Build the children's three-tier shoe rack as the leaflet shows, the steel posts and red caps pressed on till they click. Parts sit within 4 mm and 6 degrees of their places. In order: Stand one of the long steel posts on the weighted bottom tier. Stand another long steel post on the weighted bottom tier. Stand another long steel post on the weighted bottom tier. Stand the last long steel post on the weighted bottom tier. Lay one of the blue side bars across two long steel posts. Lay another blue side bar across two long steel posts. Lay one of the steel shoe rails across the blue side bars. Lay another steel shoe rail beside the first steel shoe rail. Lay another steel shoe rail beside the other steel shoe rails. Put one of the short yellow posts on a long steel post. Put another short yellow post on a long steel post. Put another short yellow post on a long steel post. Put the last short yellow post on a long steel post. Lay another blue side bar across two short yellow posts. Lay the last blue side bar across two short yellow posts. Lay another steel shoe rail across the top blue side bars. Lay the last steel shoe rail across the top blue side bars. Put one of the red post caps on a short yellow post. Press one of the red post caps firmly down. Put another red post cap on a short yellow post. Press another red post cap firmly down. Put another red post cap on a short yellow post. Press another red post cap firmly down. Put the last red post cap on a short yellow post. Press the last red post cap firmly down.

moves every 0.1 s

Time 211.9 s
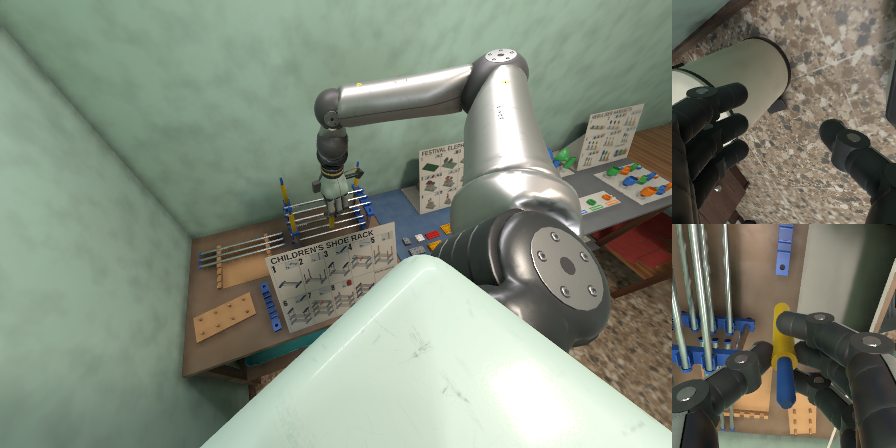C552 R501629370499600500548501412011t500485644i523504644m500513644r477505644e569536357 L482770133502591458526540588050t500534645i523467647m500467647r477467647e456633178 E459552

R528502522
R538503530
R543504535501501500500
R543504536
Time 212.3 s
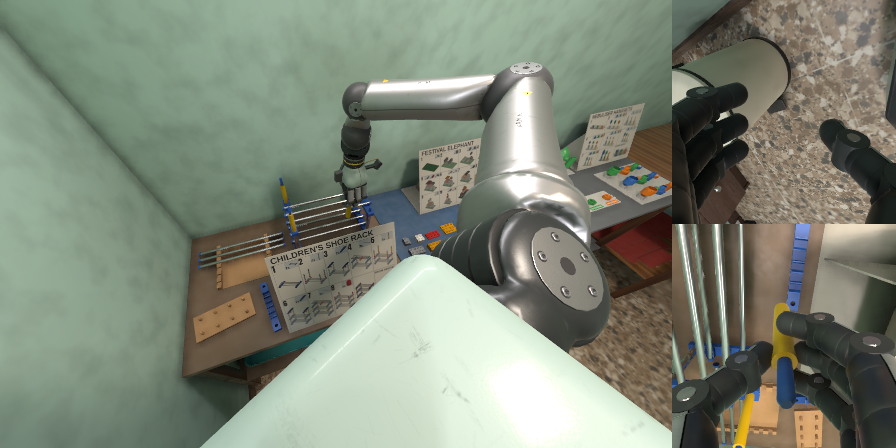C552 R517631384499600500548501412011t500485644i523504644m500513644r477505644e579539353 L481770133502591458526540588050t500534645i523467647m500467647r477467647e456633178 E459552

R542504535e517504492
R539504532e512502494
R533504527
R528505522
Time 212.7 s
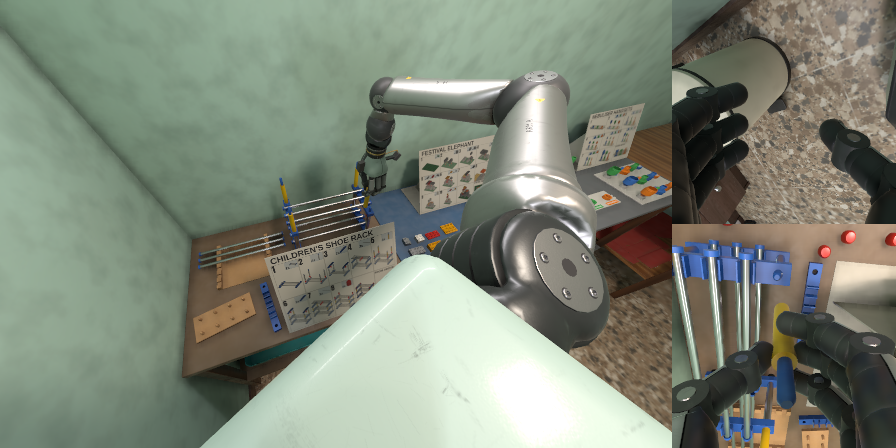C552 R532633396499600500548501412011t500485644i523504644m500513644r477505644e585541350 L481770133502591458526540588050t500534645i523467647m500467647r477467647e456633178 E459552

R520505515
R512504509
R505502503
hold
